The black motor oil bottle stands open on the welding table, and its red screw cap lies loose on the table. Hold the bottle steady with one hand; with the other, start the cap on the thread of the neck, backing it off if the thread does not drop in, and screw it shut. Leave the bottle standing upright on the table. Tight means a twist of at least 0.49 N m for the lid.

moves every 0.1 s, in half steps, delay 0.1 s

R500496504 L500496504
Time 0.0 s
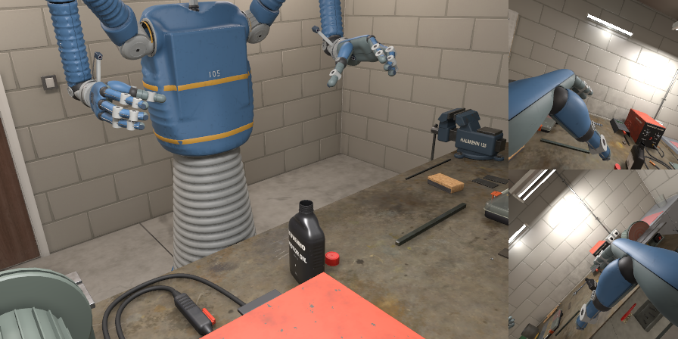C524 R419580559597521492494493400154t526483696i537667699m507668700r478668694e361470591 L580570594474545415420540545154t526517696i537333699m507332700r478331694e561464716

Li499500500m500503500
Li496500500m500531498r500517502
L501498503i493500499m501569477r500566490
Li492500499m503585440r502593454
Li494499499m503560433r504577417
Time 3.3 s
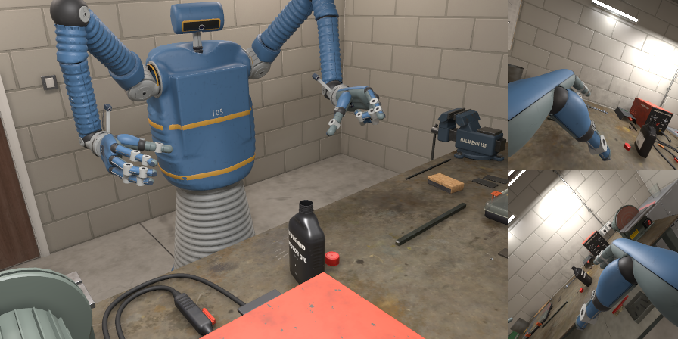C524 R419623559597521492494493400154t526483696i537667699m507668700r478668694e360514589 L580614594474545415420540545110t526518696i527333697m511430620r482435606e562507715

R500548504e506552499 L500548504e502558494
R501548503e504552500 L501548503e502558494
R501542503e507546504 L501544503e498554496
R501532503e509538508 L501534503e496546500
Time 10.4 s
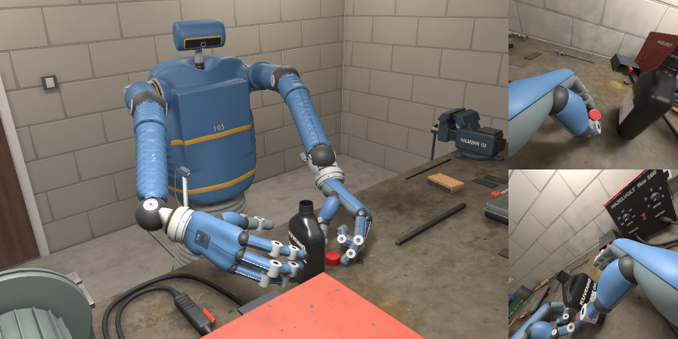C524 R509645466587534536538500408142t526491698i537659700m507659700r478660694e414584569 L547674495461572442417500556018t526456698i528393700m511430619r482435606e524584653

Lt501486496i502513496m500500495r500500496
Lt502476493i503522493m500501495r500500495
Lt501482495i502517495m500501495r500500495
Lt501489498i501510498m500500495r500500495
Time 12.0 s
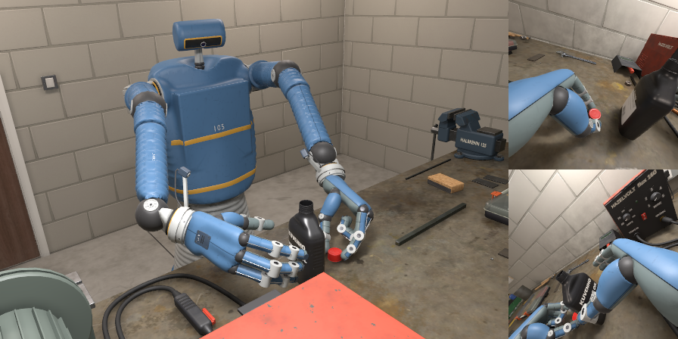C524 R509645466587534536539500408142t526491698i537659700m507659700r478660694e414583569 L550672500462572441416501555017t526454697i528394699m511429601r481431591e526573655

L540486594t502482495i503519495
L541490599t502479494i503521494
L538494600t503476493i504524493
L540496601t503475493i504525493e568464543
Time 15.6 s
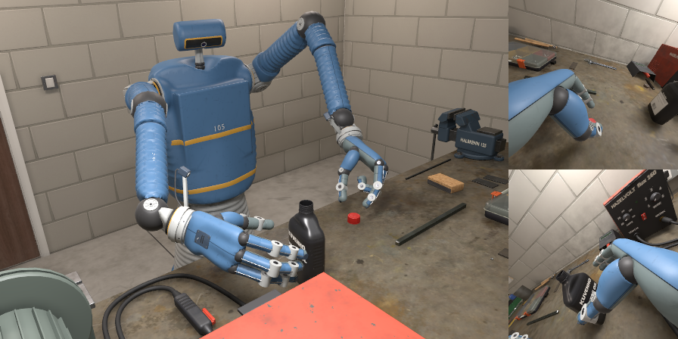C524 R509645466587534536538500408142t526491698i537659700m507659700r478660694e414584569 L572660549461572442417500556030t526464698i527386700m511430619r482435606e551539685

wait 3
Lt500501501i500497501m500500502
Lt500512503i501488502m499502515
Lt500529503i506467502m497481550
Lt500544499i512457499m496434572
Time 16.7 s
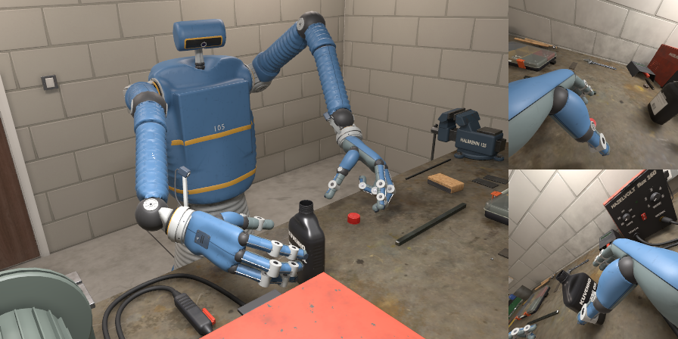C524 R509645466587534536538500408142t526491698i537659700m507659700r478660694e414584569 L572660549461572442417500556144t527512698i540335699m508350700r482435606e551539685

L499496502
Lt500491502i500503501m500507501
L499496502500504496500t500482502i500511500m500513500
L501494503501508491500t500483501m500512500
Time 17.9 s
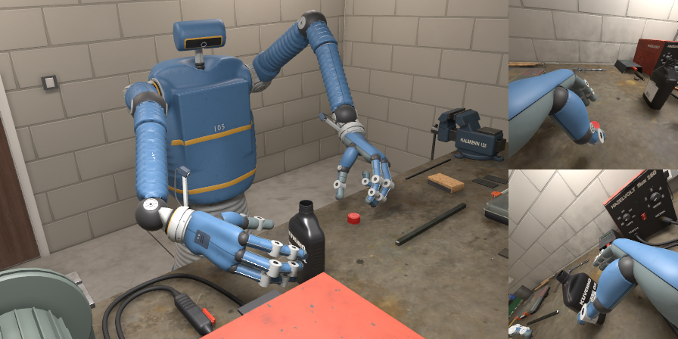C524 R509645466587534536538500408142t526491698i537659700m507659700r478660694e414584569 L573658549468581451431516571086t526480698i542368700m511369699r482435606e553538687

L500486504503522476500t500498500i500504500
L500486504503522476500t501500500i500501500m500501500e521518501
L500486504501522477500t501491499i500506499m500504499r500500497
L500486504501522477500t500499500i500501500m500501500r501500500
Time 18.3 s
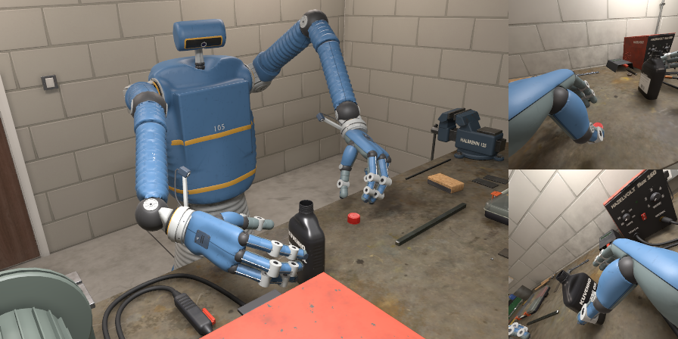C524 R509645466587534536538500408142t526491698i537659700m507659700r478660694e414584569 L573657550474586457444523580077t527477698i541374700m511374699r482435606e554538688

L500488504501522477500t500491500i500505500m500506500r500500497
L501488506501522477500t499503501i500498501m500499501r500500502
L500488507501522477500
L498488506502522478500
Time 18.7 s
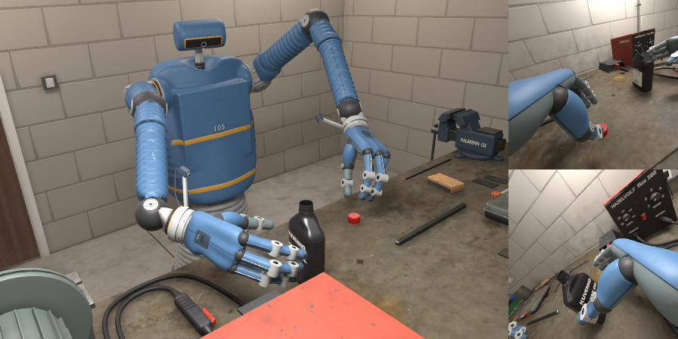C524 R509645466587534536538500408142t526491698i537659700m507659700r478660694e414584569 L574655550482590461461530587069t527472698i541377700m511377700r482435605e557537691

L497490508502522478500
L499490509502522478500
L499492509501522477500
L499494509501524477500
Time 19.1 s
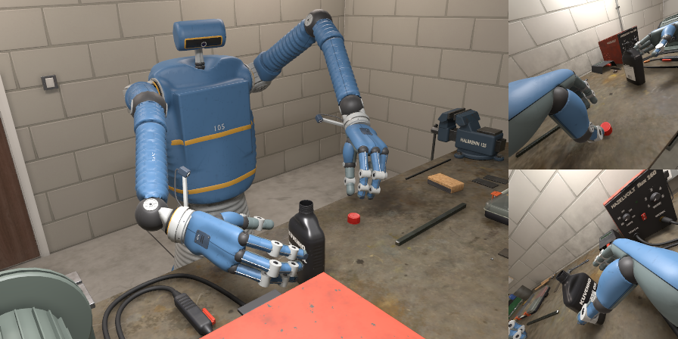C524 R509645466587534536538500408142t526491698i537659700m507659700r478660694e414584569 L574654551489593464475533591074t526475698i541375700m511375700r482435607e560538693

L496498510501522479500
L496500510502520482500
L495500511500516486500
L492500509500512488500
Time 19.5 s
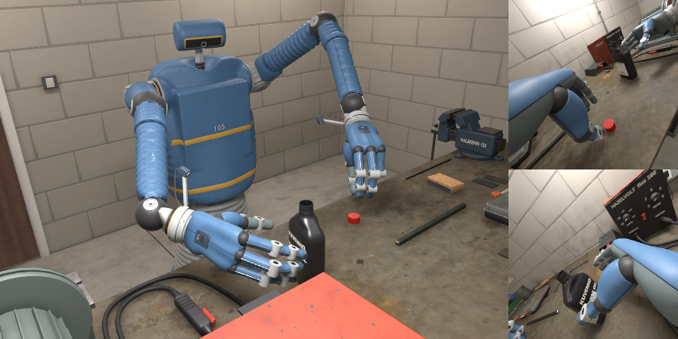C524 R509645466587534536538500408142t526491698i537659700m507659700r478660694e414584569 L575654552497594466491533594074t526475698i541375700m511375700r482435607e566541696

hold
L491502506499504497500
hold
hold
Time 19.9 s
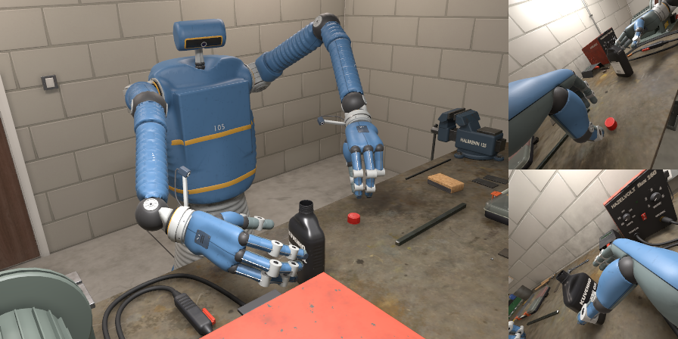C524 R509645466587534536538500408142t526491698i537659700m507659700r478660694e414584569 L575654552501594467498533594074t526475698i541375700m511375700r482435607e569543698

hold
hold
R508498514500502500500 L485510498507500500500t500494500i500508500m500508500
R515502521 L483518489514498500500i500511500m500511500
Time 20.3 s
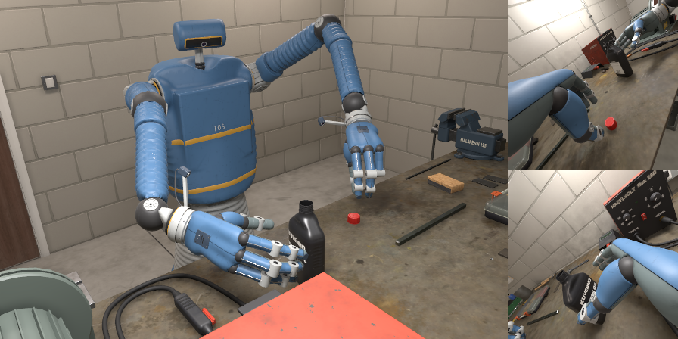C524 R509645466587534536538500408142t526491698i537659700m507659700r478660694e414584569 L576654552500594466499534594074t526475698i541375700m511375700r482435607e569543698

R528506530500504500500 L484532480522498499500i500506500m500506500
R538510534500506500500 L488540478526498500500t500495500i500504500m500504500
R545512533500506500500 L482552477532500501500
R549516531t500501500m500499500r500499500 L479558477534500503500t500500499m500501500
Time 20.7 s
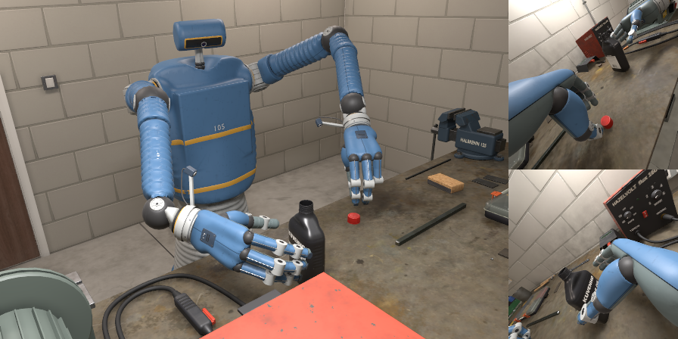C524 R513646469588534534536500407142t526491698i537659700m507659700r478660694e416580571 L573659550501598478498522598058t526468698i541384700m511384700r482435607e577557698

R548514526499502502500t500505500i500496500m500495500r500495500 L480556483529500502500t500495499i500503499m500503499r500500498
R538514522t500505500 L485550490519500500500t500499500i500502500m500501500r499500500
R530506519t500505500i500496500m500495500r500495500 L492538497510500499500t500496500i500503500m501503500r500500501
R521500516t500501500i500501500m499500500 L494524501t500501500i501500500m501500500r500500501
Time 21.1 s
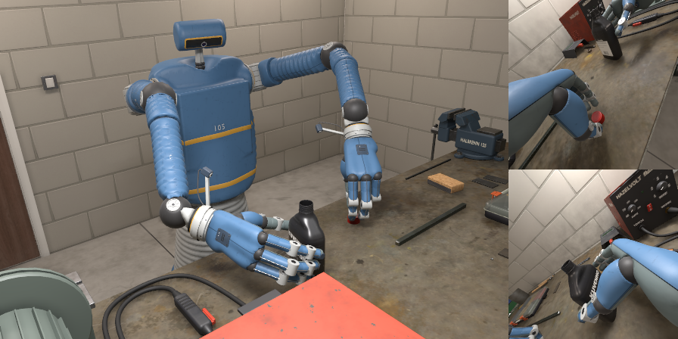C524 R522650473588534532534500406133t526496698i537655700m507654699r478655694e422578574 L570670547499600499498501600051t527465698i541388700m511387700r481435606e573571685

R512496510t500507501i500497500m500498500 L500512504t500493499i500504499m500504499r500500498
R505498508t500501500 L498504503t500497500i500501500m500501500r500500499
Rt500506500i500498500m500498500 Lt500494499i499504499m500503499r500500498
Rt500512501i500495501m500495500r500495500 Lt500502500i500499500m500499500r500500501
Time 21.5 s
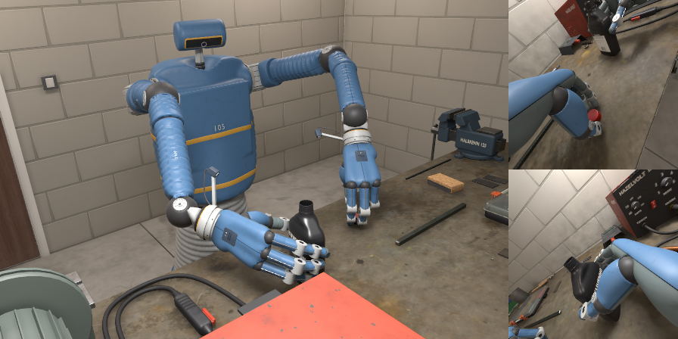C524 R524650474588535532534500406126t527500699i537652700m507652699r478653694e423578574 L570673547500600500498500600044t527460697i542391699m511390699r481435605e573571685

Rt500505500i500493500m500492500r500491500 Lt500495499i500503499m500503499r500500499
Ri500491499m500495500r500490500 Lt500499501i500502501m500503501r500500501
Rt500495499i500493499m500495500r500495500 Lt500491501i500509501m500511501r500500501
Rt500503500i500501500m500499500r500498500 Lt500492501i500510501m500511501
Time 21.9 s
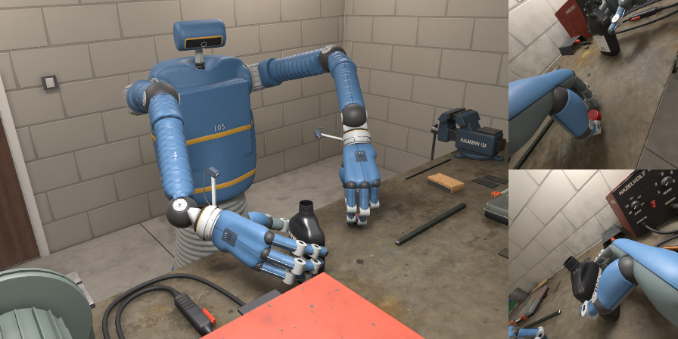C524 R524651474588535532534500406114t527505699i537645700m507646700r478645694e423578574 L570673547500600500498500600039t527457697i542393699m511392699r481435605e573571685

Rt500515501i500496501m500496500 Lt500497499i500502499m500502499
Rt501526500i500490501m500494499 Lt501488496i499502498m499504496r500500497
Rt501526500i500488501m500492500 Lt502477493i499506497m499509495r500500495
Rt501527499i500485500m500489499r500495500 Lt502475493i499510497m499512495r500500495
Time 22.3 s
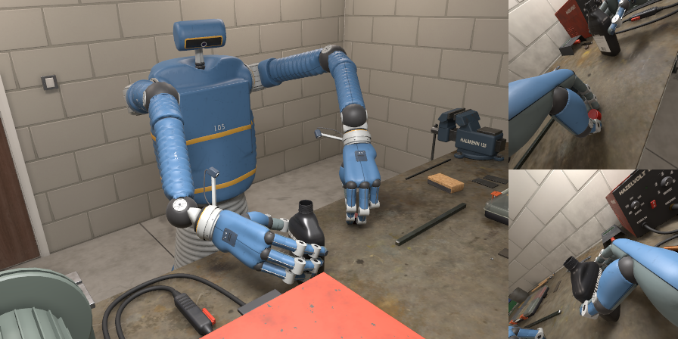C524 R524651475588535532534500406111t526508699i537644700m507645699r478643694e423578574 L570673547500600500498500600031t527454698i541399699m511396699r481435606e573571685

Lt500483496i499508498m500511497r500500495
Lt500486496i499507498r500500495
Rr500495500 Lr500499495
Lt500485496m500510496r500499496
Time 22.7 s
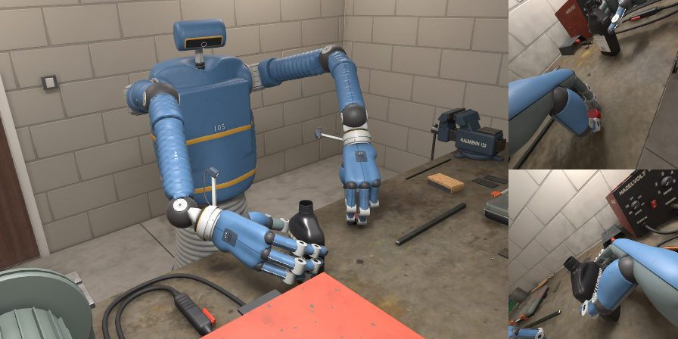C524 R524651474588535532534500406110t527508699i537643700m507644699r478642693e423578574 L570673547500600500498500600029t527452697i542399699m511396700r481435599e573571685

Lr500499496
Lr500499496
hold
Li499506499r500498497
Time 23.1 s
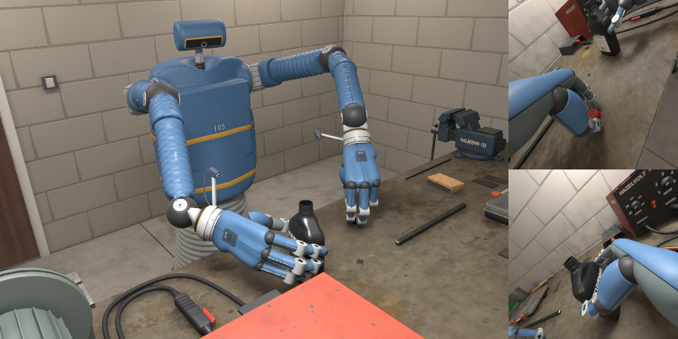C524 R524651474588535532534500406110t527508698i537643700m507644699r478642693e423578574 L570673547500600500498500600029t527452697i542400699m511396699r481434593e573571685

R498492506
R497490508 L501496506
R499488509
hold
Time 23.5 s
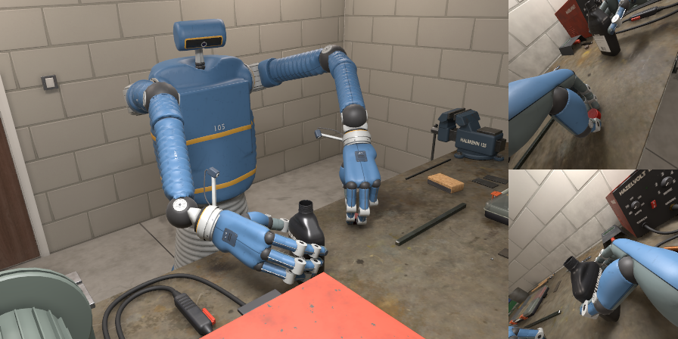C524 R524651474588535532534500406110t527508698i537643700m507644699r478642693e423578574 L570673547500600500498500600029t527452697i542400699m511396699r481432590e573571685

hold
R498490506
hold
hold
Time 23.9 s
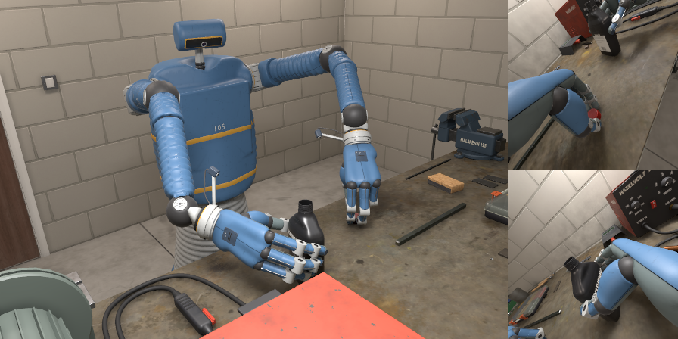C524 R524650475588535532534500406110t525508698i536643700m507644699r478642693e423577574 L570673547500600500498500600029t527452697i542400699m511396699r481432590e573571685

L498476503498498499500
R500490504 L497456505495494497500
R498484506 L497438505490488494500e483458501
R499476509 L493434507485482490500t500482495i499507498m499511496r500499500e467430500
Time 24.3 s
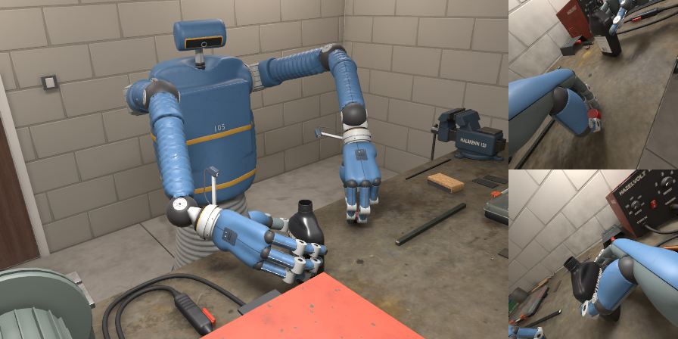C524 R524650475588535532534500406110t525507698i536643700m507644699r478642693e423577574 L570671547500600499496501600029t527452697i542400699m511396699r481432590e573569686

R503470521 L492436509481478488500t500479494i499508497m499513495e446410496
R508468531 L489440510480478487500t500476493i498510497m499514495e407392479
R513470539 L492450509483480489500e392404469
R514478542 L492460509486484491500t501475493m500515495e393428463
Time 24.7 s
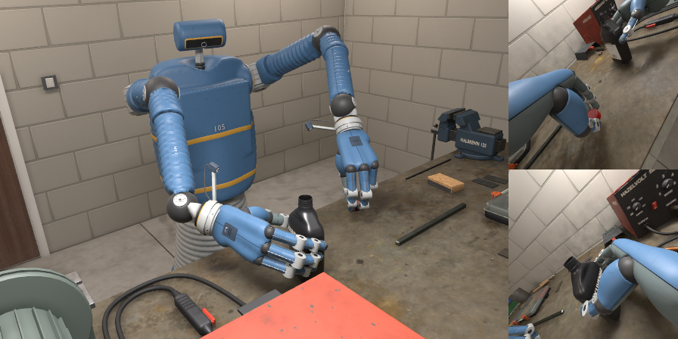C524 R525647478588534531534500406110t525507698i536643700m507644699r478642693e424571576 L570660547507599487484514598028t526452697i541400699m510396699r481431590e558544686

R513484539 L495468508493486493500i499510497e413458466
R513490539 L496474510493486493500e433476472
R515490543 L495476511494486494500e446484477
R517488551 L494470513490484494500e477492492
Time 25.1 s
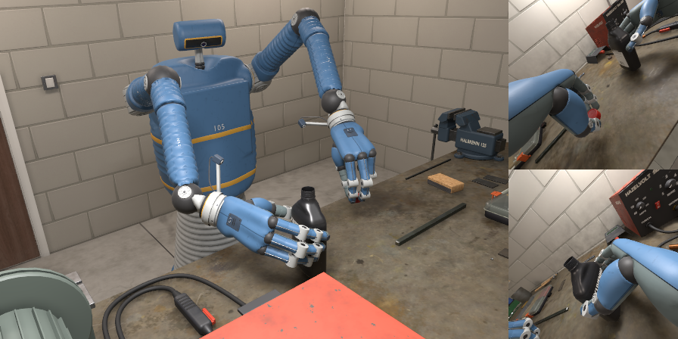C524 R527645484589534531533500406110t525507698i536643700m507644699r478642693e425565579 L570654547512598481477521595028t526452697i542400699m511396700r481431590e542533683

R521486561 L494460510487480494500e506498506
R524488567t503528499 L493450512483478494500e519500512
R526490578 L491444511483476494500e504496505
R529492585 L487438509483472494500e482490498
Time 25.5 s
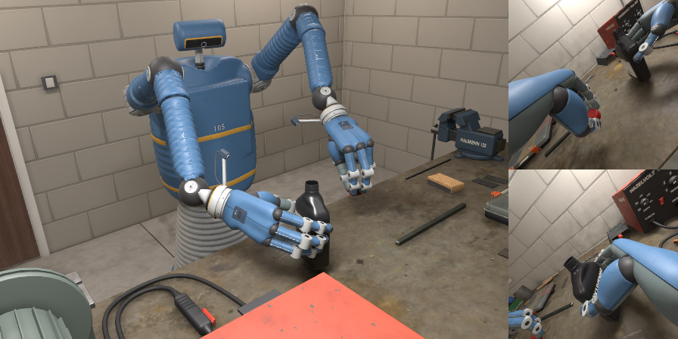C524 R531644493589535530533499405110t525508698i536643700m507644699r478642693e428557584 L569646547518595475467530589028t526452697i542400699m511396700r481431590e546531688

R530492588 L487430509486470496500e461484490
R532492591 L486426508488468497500
R534492592 L485422505492466497500
R534492592 L483420504496464500500
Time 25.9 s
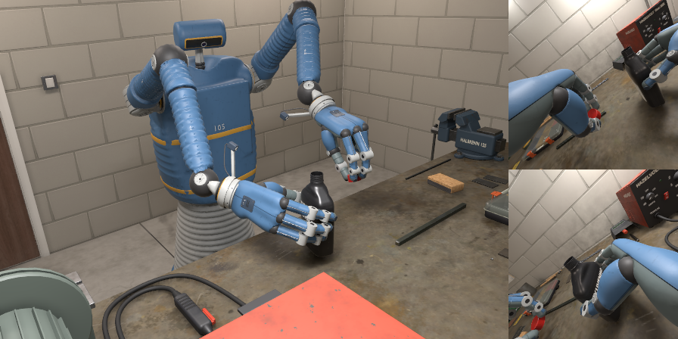C524 R535644505589535530532499405110t526508698i536643700m507644699r478642693e431551588 L568636547524592469454539580028t526452697i542400699m511396700r481431590e541527689

R535494594 L480420502500464500500
R535496591 L476420501504464500500
R534496592 L471422501507464500500e443510464
R534498592 L468426499510464499500
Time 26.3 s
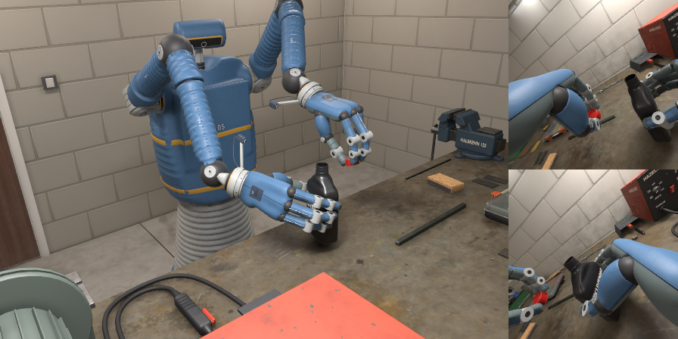C524 R541644520589535530532499405110t526508698i536643700m507644699r478642693e435545595 L565623547530592473438540567028t526452697i542400699m511396700r481431590e528521688

R534500592 L463432498513464501500
R533504587 L454444497515466502500
R528506575e532510520 L444462495516468501500
R521510556t504527500 L439484495516470501500e444574420
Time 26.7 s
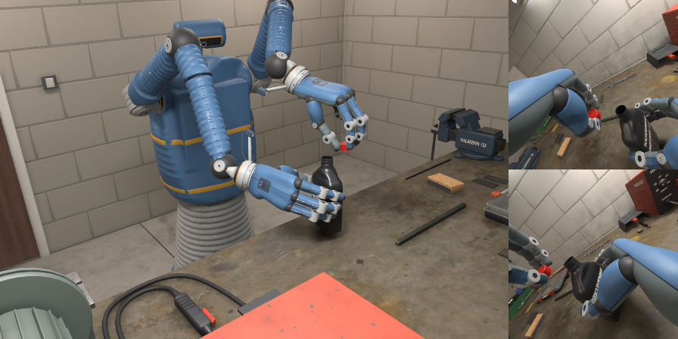C524 R547645537589535530532499405110t526508698i536643700m507644699r478642693e441541603 L559610547533593488423535553028t526452697i542400699m511396700r481431590e517525680

R513514539 L444506495515472498500t502476493m499516493e459588419
R508516524 L454522497513478499500e476590426
R504514512 L467530500508486498500e490576441
R503508507 L479526503506492499500e496560457
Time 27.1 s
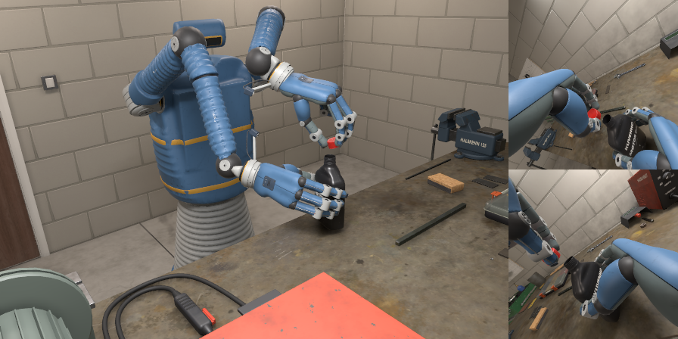C524 R549648542589535531533500406110t527507698i536643700m507643699r478642693e444542605 L551610546534594500415531543028t527452697i542400699m511396699r481431590e512533672

L488514504e500542469
hold
hold
Lt501480494i498507498m500513495r500500499
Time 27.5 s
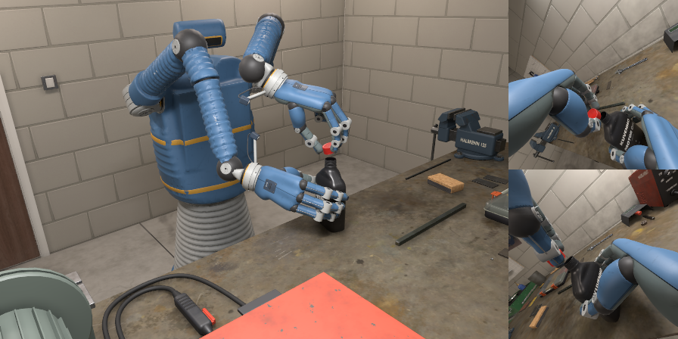C524 R550650543588535532534500406110t527507698i536643700m507643699r478642693e444543604 L548614546535594503414531541028t527452697i542400699m511396699r481431590e511538668

Lt501484496i499505499m500512496
hold
hold
hold
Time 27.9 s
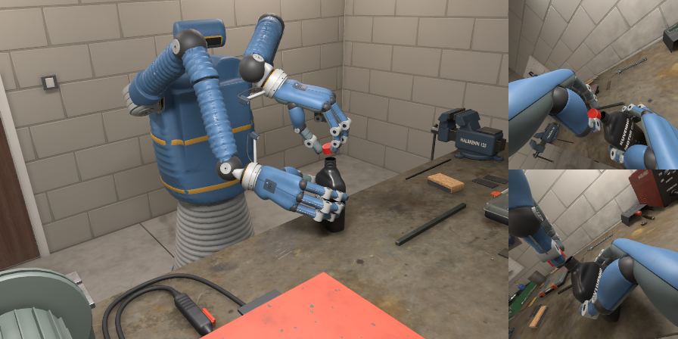C524 R550650543588535532534500406110t527507698i536643700m507643699r478642693e444543604 L548614546535594503414530541028t527452697i542400699m511396699r481431589e511538668

L501498506
R501494503
Rt502528499
hold
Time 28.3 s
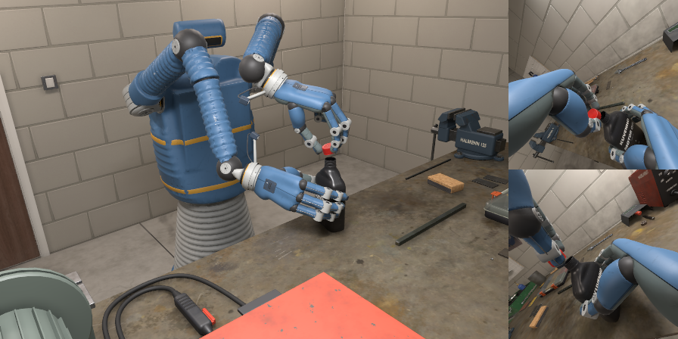C524 R550650543588535532534500406110t527507698i536643700m507643699r478642693e444543604 L548614546535594503414530541029t527452697i542400699m511396699r481431589e511538668

hold
hold
hold
L497498501e506534480
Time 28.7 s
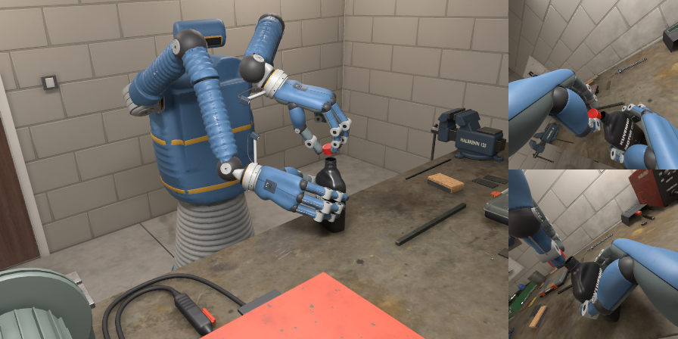C524 R550650543588535532534500406110t526507698i536643700m507643699r478642693e444543604 L548614546535594503414530541029t527452697i542400699m511396699r481431589e511538668

L497502498e509538478
L496504495e512544474
L496506495e510544473
L496504495
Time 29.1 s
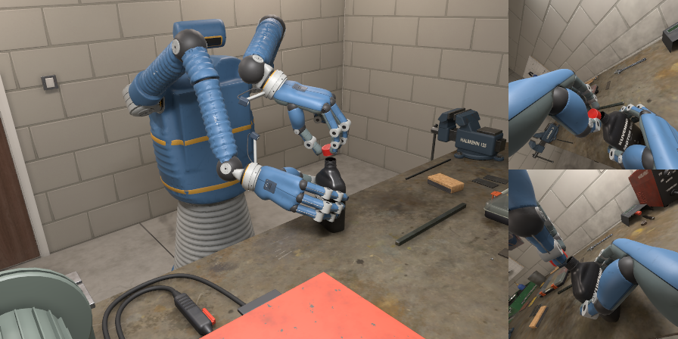C524 R550650543588535532534500406110t526507698i536643700m507643699r478642693e444543604 L548615545535594503414530541028t527452697i542400699m511396699r481431589e512540667

L495506497
L495504497
L496504495
L498506496
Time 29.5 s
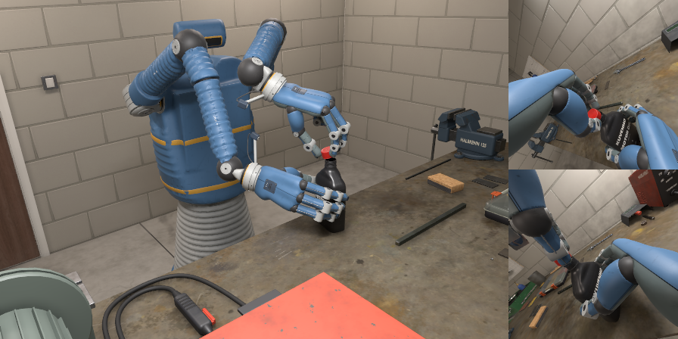C524 R550650543588535532534500406110t526507698i536643700m507643699r478642693e444543604 L547616544534594504414530541028t527452697i542400699m511396699r481431589e512542666

L502506497
L506504502499500502500
L511502505
L515498507500500504500
